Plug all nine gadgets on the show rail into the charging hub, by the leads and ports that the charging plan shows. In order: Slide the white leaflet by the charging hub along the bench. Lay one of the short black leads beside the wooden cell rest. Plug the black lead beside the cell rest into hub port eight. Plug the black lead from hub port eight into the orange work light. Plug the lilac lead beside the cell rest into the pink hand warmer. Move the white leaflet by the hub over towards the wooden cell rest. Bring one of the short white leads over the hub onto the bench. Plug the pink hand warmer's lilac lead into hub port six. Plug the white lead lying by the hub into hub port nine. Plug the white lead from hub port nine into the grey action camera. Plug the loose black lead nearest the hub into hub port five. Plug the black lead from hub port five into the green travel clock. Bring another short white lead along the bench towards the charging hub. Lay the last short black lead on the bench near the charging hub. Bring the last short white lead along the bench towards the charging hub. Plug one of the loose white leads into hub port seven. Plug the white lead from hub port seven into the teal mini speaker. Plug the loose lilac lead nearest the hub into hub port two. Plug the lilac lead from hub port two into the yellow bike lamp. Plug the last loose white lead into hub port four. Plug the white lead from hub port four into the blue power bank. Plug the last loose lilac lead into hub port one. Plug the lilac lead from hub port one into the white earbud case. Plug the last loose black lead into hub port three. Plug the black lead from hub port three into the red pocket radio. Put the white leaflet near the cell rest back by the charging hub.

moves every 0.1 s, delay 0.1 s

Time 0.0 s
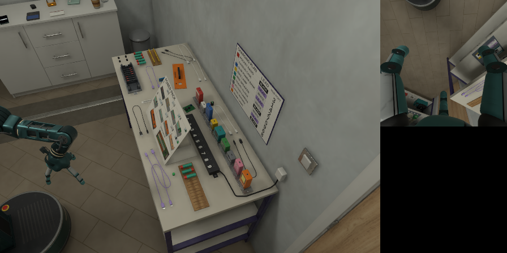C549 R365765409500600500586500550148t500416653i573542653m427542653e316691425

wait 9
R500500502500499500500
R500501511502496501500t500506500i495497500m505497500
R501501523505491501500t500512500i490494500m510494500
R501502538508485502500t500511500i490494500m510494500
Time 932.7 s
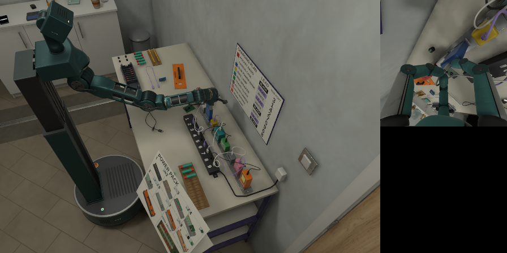C549 R530783540508589544418531451013t500491636i523513652m492505636e446750509

hold
hold
R500501500
R500503500
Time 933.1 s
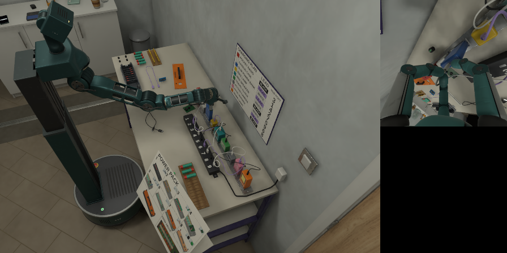C549 R530783540508590544418531451013t500492636i523513652m492505637e446750509

R499506500
R499509500
R500511501500499500500
R500512501499498501500
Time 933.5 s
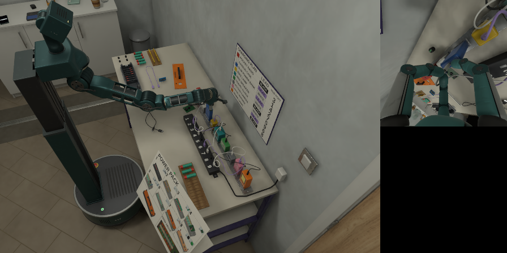C549 R530783540509589544419532451013t500491636i523513652m492505636e446750509

R500513500499501501500
R501514498499505501500
R500515498499503501500
R499515499499499502500i500500501
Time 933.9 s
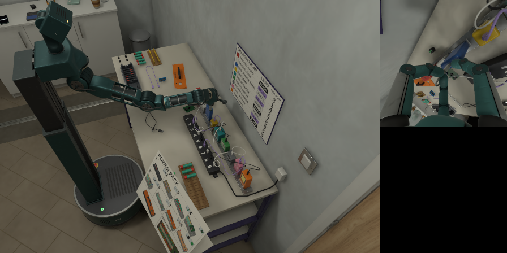C549 R530784541511589544418533453013t500491635i523513652m491505636e445751509

hold
R501515499500499502500
hold
Ri503502501
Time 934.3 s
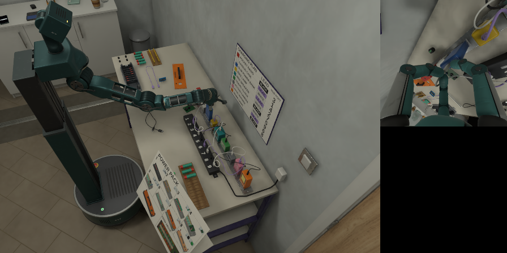C549 R530784540510589544419533452012t500491635i521512652m491505635e446751509

Ri505503501
Ri507504501
R500514499i508505502
R500511499i509505503
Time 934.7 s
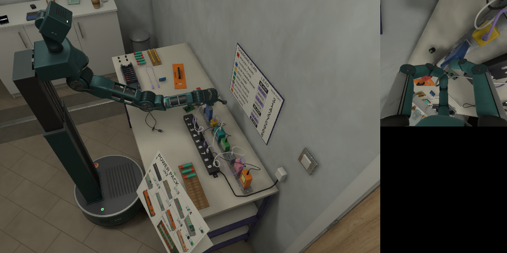C549 R530784541510589545419533452013t500491635i522513652m491505635e446751509

R499506499
R499503499
R500501499499500501500
R500501499495500499500i501501501
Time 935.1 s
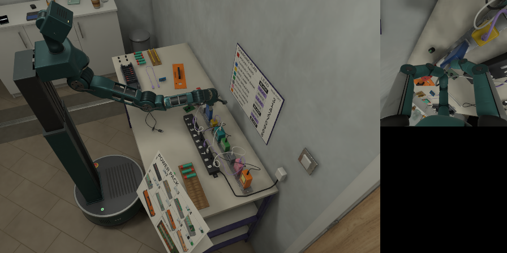C549 R530784540509589544418532452013t500491636i522513652m492505636e446751509

R499501500492500497500i501501501
R499501501490500497500i500500501
R500501501490500497500
hold
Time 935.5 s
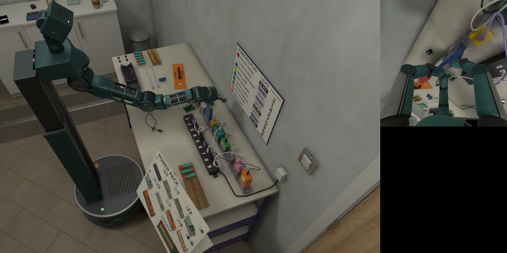C549 R530784540512593535419530449014t500492636i524514653m492505636e445752511

R500501500498500499500i499499499
hold
hold
Ri510506500
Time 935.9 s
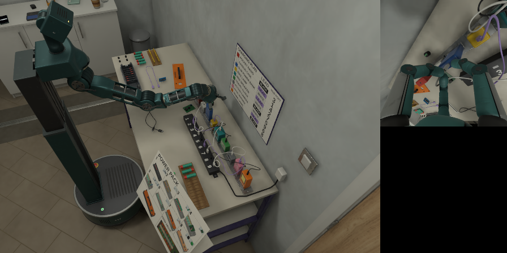C549 R530784540514594530420529447013t500492636i523513653m492505637e445753513

Ri512507501
Ri512507501
Ri513508500
Ri514508501
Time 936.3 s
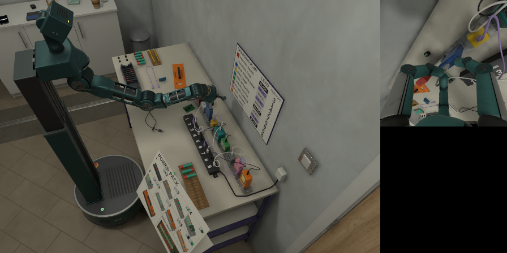C549 R530784540514594530420529447018t500492636i530517652m492505637e445753513

Ri516509501
Ri518510501
hold
hold
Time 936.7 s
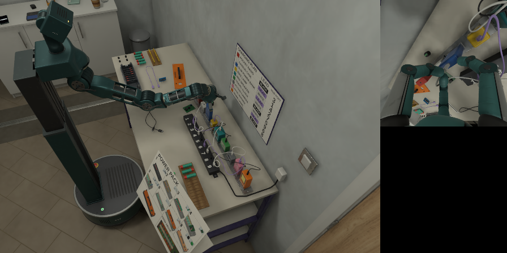C549 R530783540514594530420529447023t500492637i536521652m492505637e445753513

Ri500500499
hold
hold
R501502498
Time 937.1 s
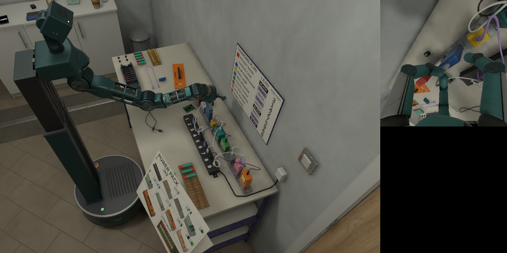C549 R530784540514594530420529447032t500491637i547527652m492505637e445753513

R502503497
R502504497
R502506498
R501508498
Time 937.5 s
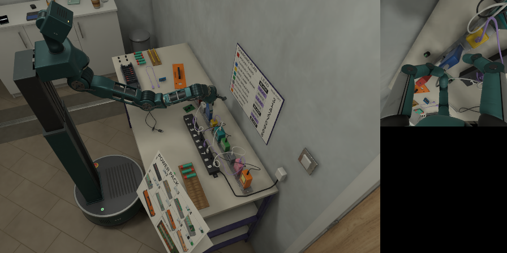C549 R530784539514594530420529447031t500491636i545526652m491505636e445753512

R501510499
R501511499
R501512499
R501512499
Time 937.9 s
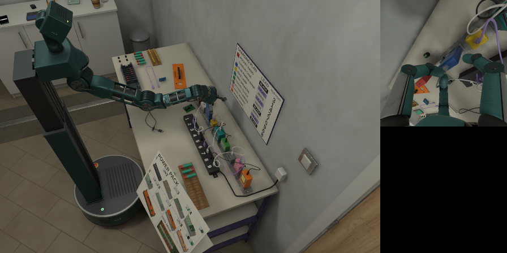C549 R531785539515594531420530448031t500491636i545526652m491505636e445753512

R501512499
hold
hold
hold
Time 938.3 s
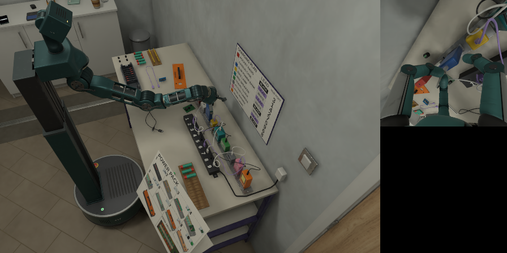C549 R531785539515594531420530448031t500491635i545526652m490506636e445753512

R500508499
R500504499
R500501500
R500499500
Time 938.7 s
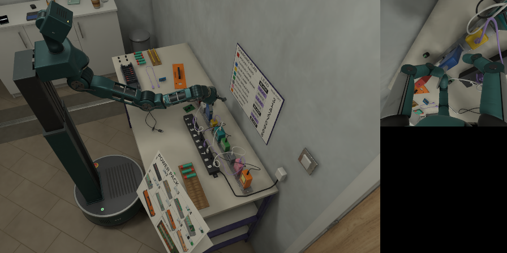C549 R530785539514594530420529448031t500492635i545526652m490506636e445753512

R500498500
R500497500
hold
hold
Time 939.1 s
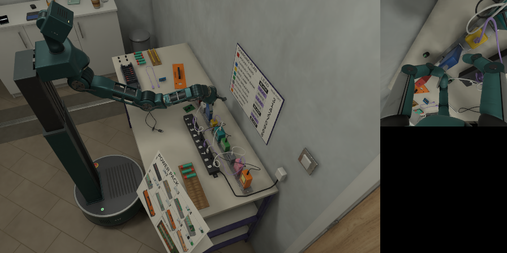C549 R530784539514594530420528447031t500492636i545526652m491505637e445753512

hold
R500500499t500479501i477487485m485509499
R500501499t500471499i483490485m477513497
Rt500468503i492495493m470517504
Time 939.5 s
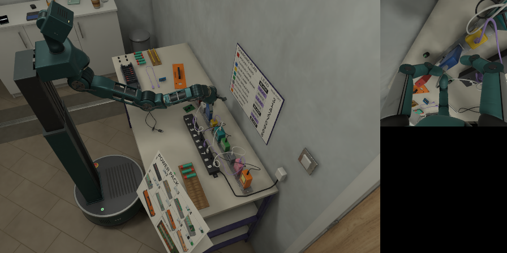C549 R531784539514594530420529447032t500482637i533519646m486508636e445753512

Rt500483509i506504505m482511511
R500499501t500494510m493504511
R499497500
R499493498t500499504
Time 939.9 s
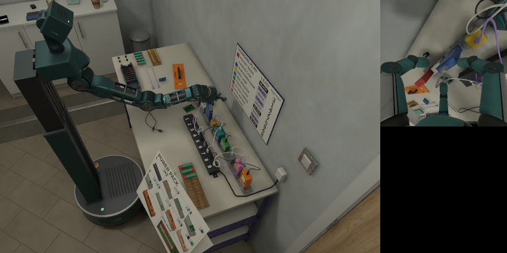C549 R530784539514594530420529447066t500459646i535520646m463521646e445753512

R498489496t500501501
R497480494
R496473492
R496468490
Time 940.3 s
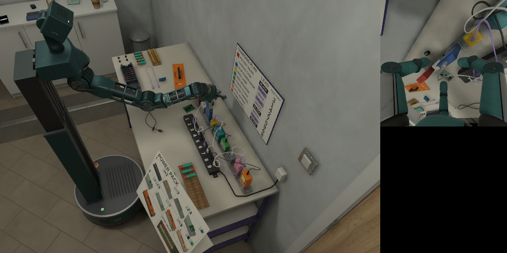C549 R529778537514594530420529447064t500460648i535520647m465520647e445752511

R495470490
R497481493
R499492498
hold
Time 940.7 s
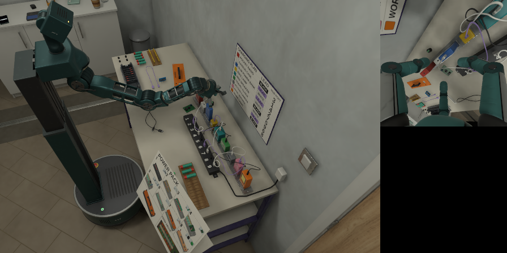C549 R528768534514594530420529448064t500460647i535520647m465520647e447749509

hold
hold
R499497500
R499491500e500491500
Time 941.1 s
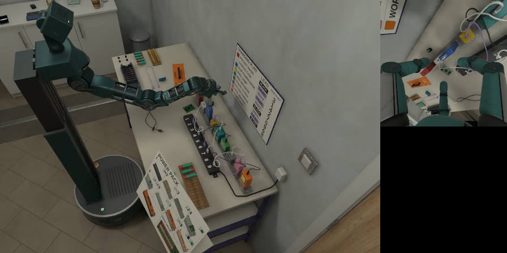C549 R528768534514594530420529447064t500460647i535520647m465520647e447748509

R500484500e500483500
R501478500e500477500
R500475500e501476500
R500472500e501475500
